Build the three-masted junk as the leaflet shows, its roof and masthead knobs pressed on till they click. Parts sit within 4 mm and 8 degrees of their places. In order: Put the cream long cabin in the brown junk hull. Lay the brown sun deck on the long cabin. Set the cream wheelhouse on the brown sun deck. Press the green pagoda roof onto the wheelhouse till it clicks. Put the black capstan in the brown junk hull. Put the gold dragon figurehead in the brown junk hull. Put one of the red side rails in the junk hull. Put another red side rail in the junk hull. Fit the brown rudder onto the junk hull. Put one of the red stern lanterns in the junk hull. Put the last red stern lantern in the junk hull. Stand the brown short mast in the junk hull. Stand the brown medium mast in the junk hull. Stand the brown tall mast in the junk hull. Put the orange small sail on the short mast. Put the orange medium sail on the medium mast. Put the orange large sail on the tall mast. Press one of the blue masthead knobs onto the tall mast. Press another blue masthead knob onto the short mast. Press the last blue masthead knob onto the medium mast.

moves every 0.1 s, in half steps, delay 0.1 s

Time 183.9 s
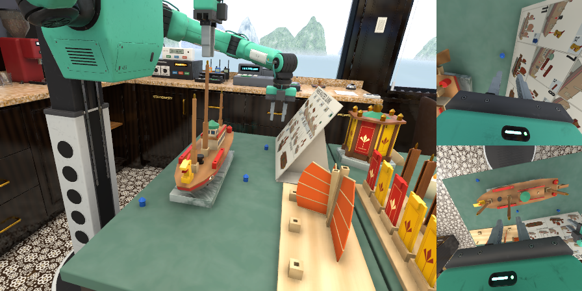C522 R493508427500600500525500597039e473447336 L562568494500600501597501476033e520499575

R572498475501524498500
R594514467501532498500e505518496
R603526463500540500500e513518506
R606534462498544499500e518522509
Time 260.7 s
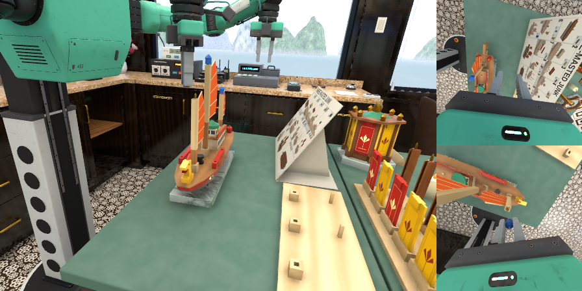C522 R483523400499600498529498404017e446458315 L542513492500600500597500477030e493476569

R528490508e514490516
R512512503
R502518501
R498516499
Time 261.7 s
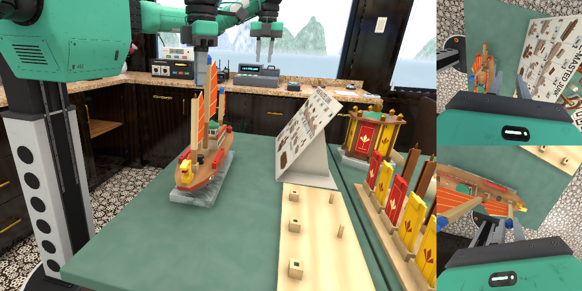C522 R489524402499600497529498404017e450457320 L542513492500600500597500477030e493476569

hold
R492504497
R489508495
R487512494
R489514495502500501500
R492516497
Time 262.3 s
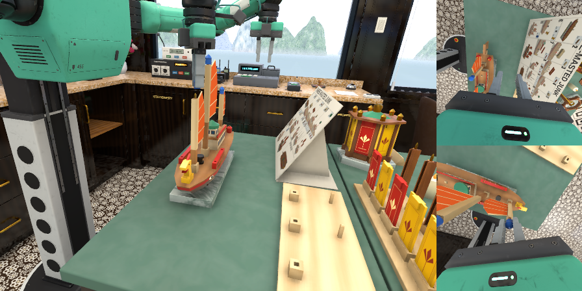C522 R487526402499600497529498404017e450458319 L542513492500600500597500477030e493476569

R495514497
R497512498
R498510499
R497506501
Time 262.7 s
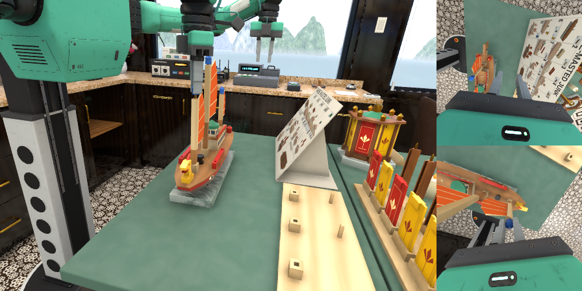C522 R487529401499600498529498404017e450460318 L542513492500600500597500477030e493476569

hold
hold
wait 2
R498502499
R498508499
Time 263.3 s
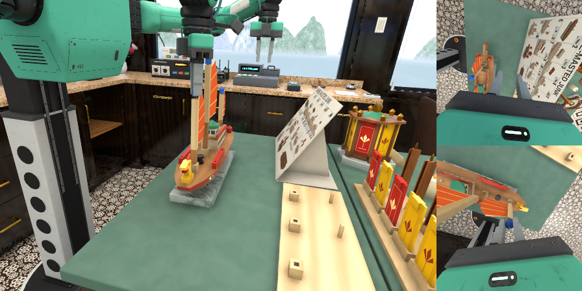C522 R487530401499600498529498404017e450460318 L542513492500600500597500477030e493476569

R497512498
R497514498
R497518498
R498520496
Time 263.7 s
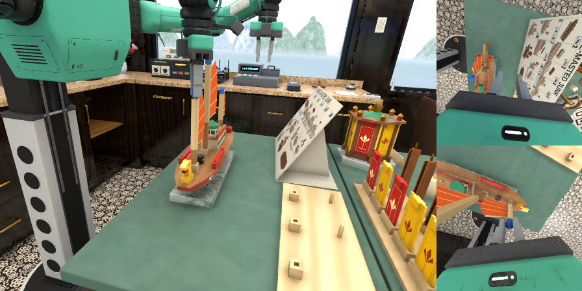C522 R487531401499600498529498404017e450461318 L542513492500600500597500477030e493476569

R498518496
hold
hold
hold
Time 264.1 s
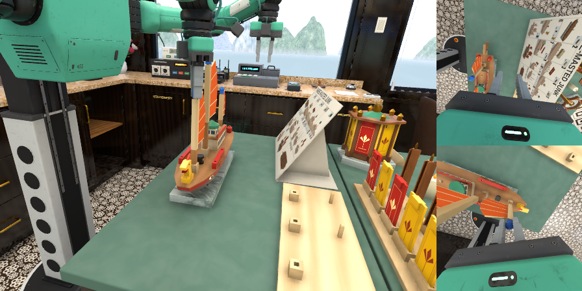C522 R487532402499600498529498404017e450462318 L542513492500600500597500477030e493476569

R495506497
R495496497
R497488498
R497482498
R496486500
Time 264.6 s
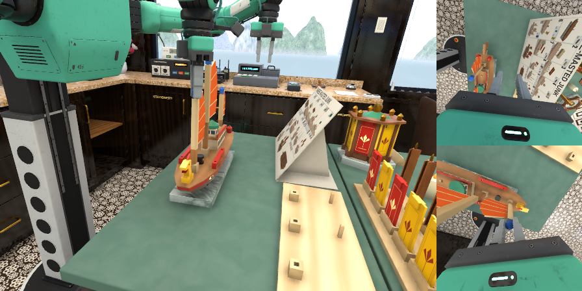C522 R487531401499600498529499404017e450461318 L542513492500600500597500477030e493476569

hold
hold
R498498499
hold
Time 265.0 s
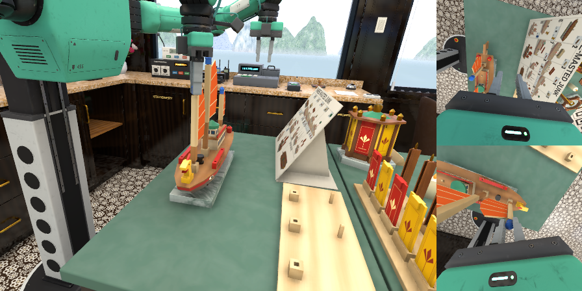C522 R486529401499600498529498404017e450460318 L542513492500600500597500477030e493476569

hold
R497500493
R496504491
R495512492
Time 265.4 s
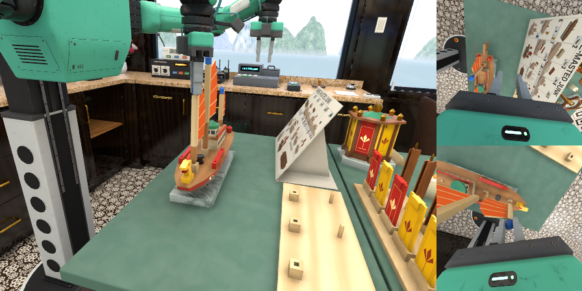C522 R487529401499600498529499404017e450461318 L542513492500600500597500477030e493476569

R496516495
R498510496
R497502498498500499513
R497502498
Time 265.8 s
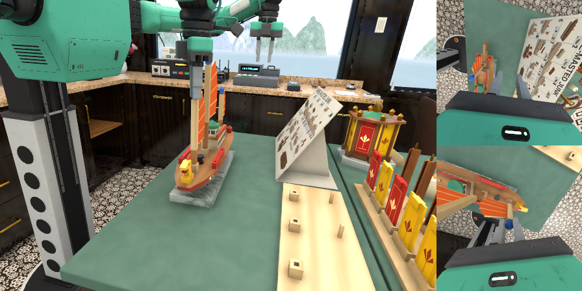C522 R486532400499600498529499404017e449462317 L542513492500600500597500477030e493476569

hold
hold
hold
hold
R498490499 L498498499500500500540
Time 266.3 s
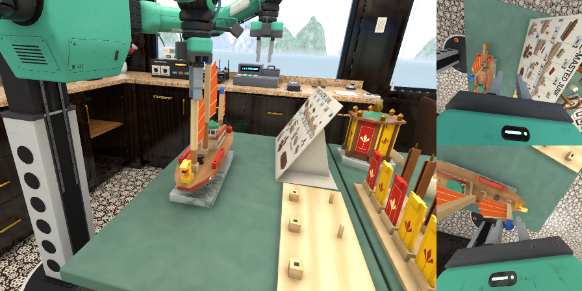C522 R486532400499600498529498404030e449462317 L542513492500600500597500477030e493476569

R498478499e497484501 L498498499500500500540
R498462499 L496498500500500500540
R494450501500500500540 L496498500500500500540
R482454503500500500540 L496498500500500500530
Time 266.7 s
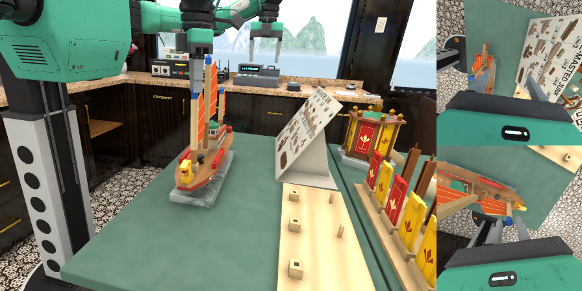C522 R486527400499600498529498404032e449459317 L542513492500600500597500477091e493476569

R468468506500500500540 L498498499
R445482513503500499540
R425490519503500499539
R414500521e493490496
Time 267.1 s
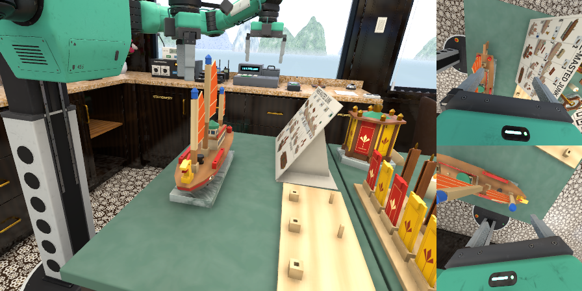C522 R478520402499600499529499404104e446456316 L542513492500600500597500477110e493476569

R415504523503500499500e496490500
R427506518
R442506513
R461506509
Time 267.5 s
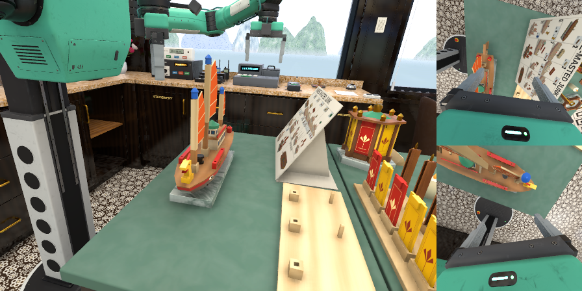C522 R462521407500600500529500404110e445453316 L542513492500600500597500477110e493476569

R475504506
hold
hold
hold
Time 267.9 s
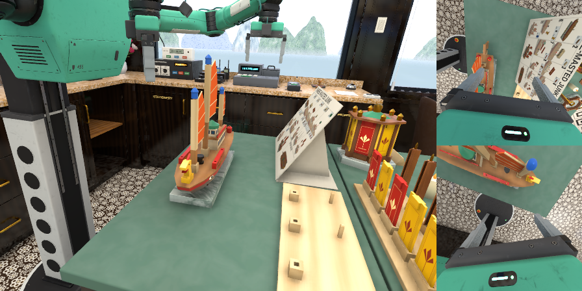C522 R457522408500600500529500404110e446453317 L542513492500600500597500477110e493476569

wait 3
R496498500
L496498500
hold
L497498501
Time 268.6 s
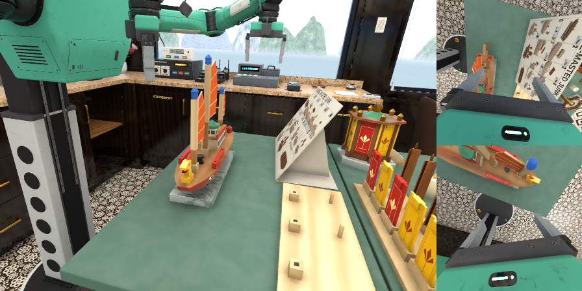C522 R457522408500600500529500404110e446453317 L542513492500600500597500477110e493476569

hold
hold
hold
hold
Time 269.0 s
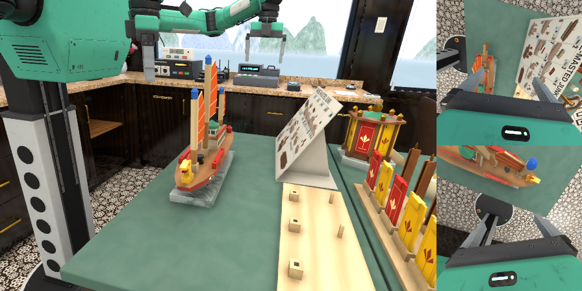C522 R457522408500600500529500404110e446453317 L542513493500600500597500477110e493476569

hold
hold
hold
hold
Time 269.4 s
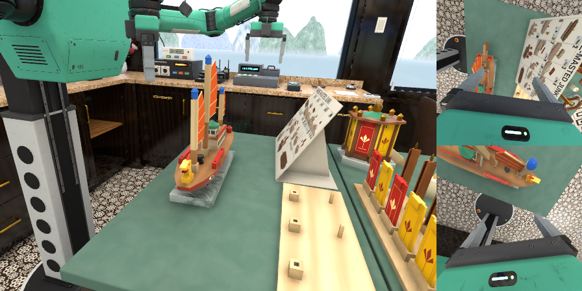C522 R457522408500600500529500404110e446453317 L542513493500600500597500477110e493476569

done
